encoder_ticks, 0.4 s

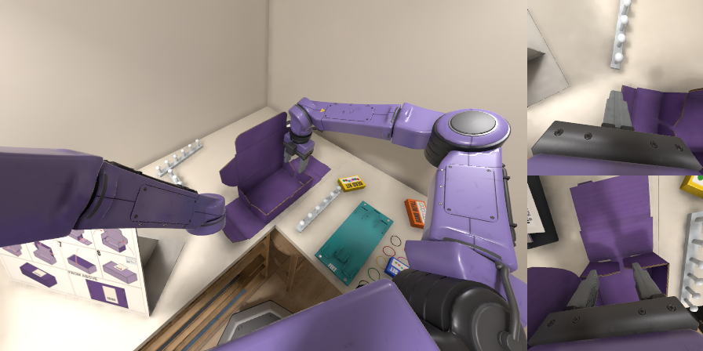R joints 114 48 55 90 81 87 76, 552 -284 76, 2 0 -100, -91 -40 -2, 60. L joints 152 -12 37 124 93 34 123, 434 52 67, 47 10 -88, 39 -92 10, 0. Torso joints 681. Base. Head -18 50. Camera 119 -21 593, 61 -20 -76, -31 -95 0
3348,2598,2671,3075,2965,3037,2909,60,3776,1909,2466,3454,3110,2435,3452,0,681,0,0,2048,1843,2618

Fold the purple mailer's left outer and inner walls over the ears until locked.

3335,2593,2668,3066,2970,3034,2901,60,3786,1894,2474,3453,3067,2427,3521,0,680,0,0,2048,1842,2619
